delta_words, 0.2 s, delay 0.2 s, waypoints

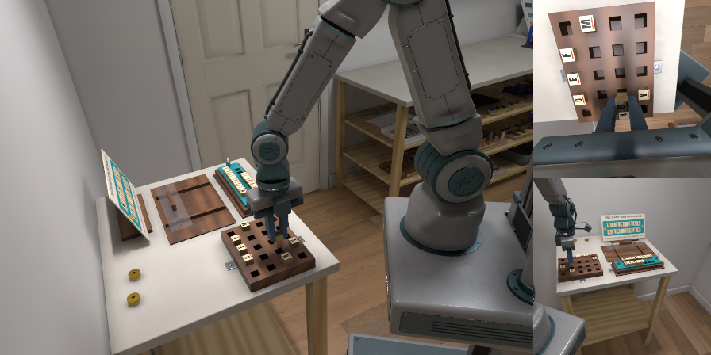R -20 537 659, 0 100 0, 91 0 41, 18. Base. Camera 615, -4 51 86, 100 8 0

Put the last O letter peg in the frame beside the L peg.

R left 20 up 40 away 70 tipaway 0 close 18 B500500500
